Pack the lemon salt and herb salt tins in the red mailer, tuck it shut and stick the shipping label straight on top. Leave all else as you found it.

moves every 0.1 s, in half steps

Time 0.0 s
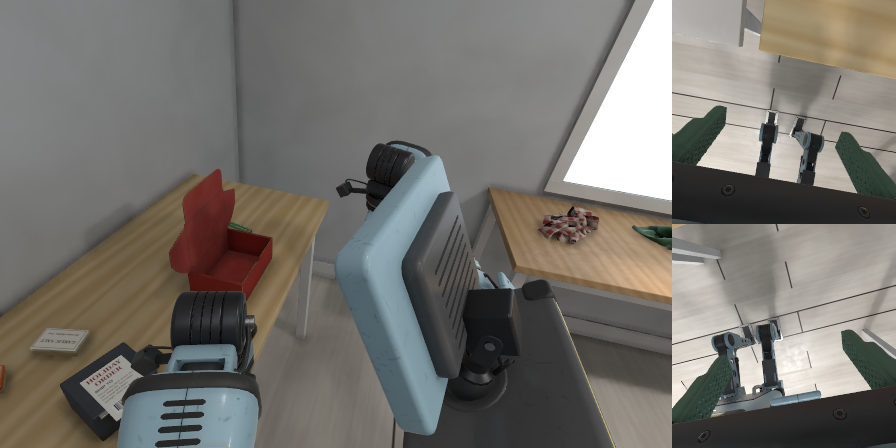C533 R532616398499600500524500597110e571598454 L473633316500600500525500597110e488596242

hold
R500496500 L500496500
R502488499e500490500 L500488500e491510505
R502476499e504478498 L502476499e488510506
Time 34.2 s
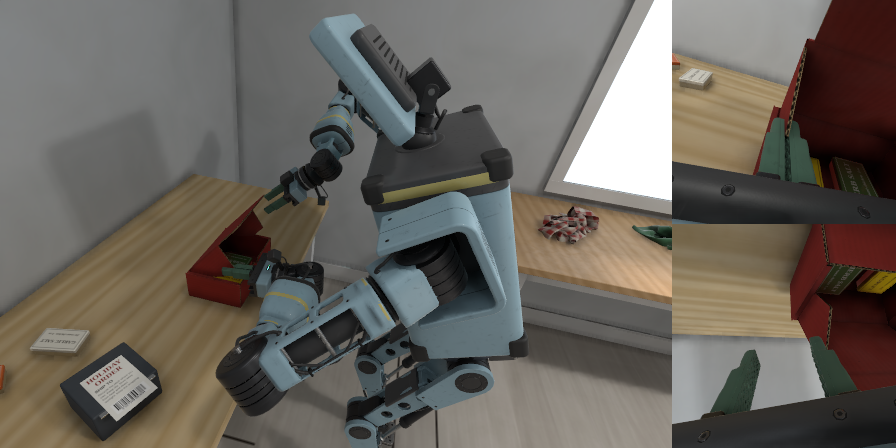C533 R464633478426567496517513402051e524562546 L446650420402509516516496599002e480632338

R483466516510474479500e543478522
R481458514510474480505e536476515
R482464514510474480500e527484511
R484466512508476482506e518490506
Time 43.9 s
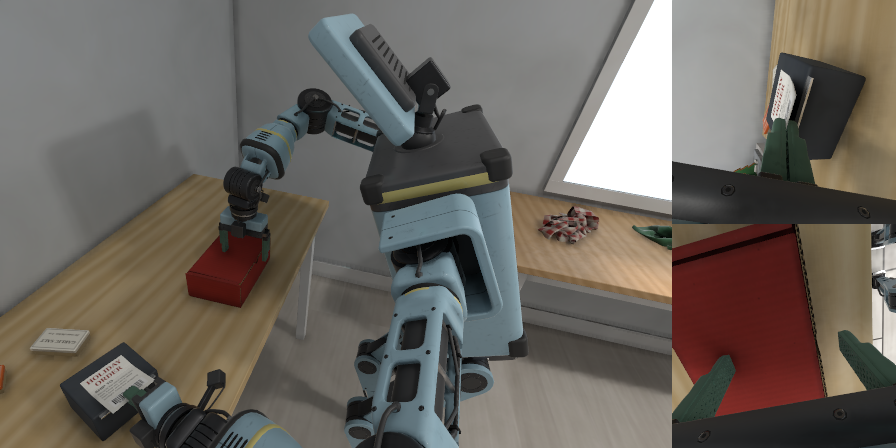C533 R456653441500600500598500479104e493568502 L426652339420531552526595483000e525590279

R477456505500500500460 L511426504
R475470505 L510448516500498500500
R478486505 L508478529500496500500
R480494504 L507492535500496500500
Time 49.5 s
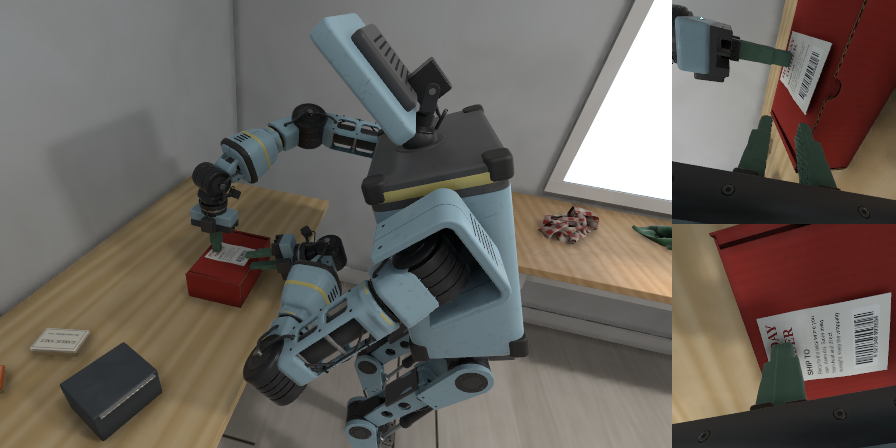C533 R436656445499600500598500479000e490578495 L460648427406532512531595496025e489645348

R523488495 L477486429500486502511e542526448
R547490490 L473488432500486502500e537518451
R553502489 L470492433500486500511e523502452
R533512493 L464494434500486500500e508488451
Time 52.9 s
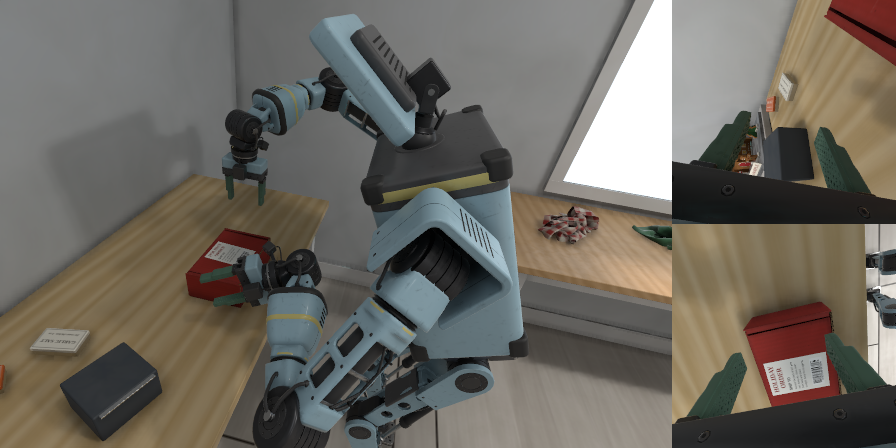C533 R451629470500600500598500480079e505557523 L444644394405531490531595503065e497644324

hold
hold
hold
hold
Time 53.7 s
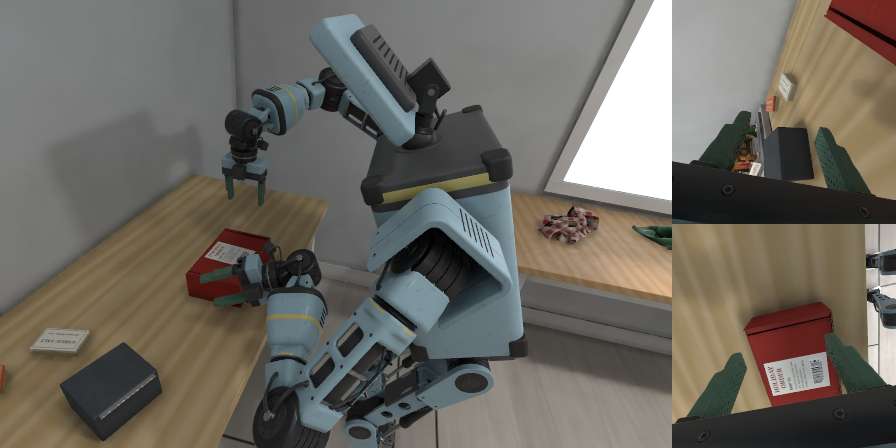C533 R451629470500600500598500480079e505557523 L444644394405531490531595503065e497644324

done
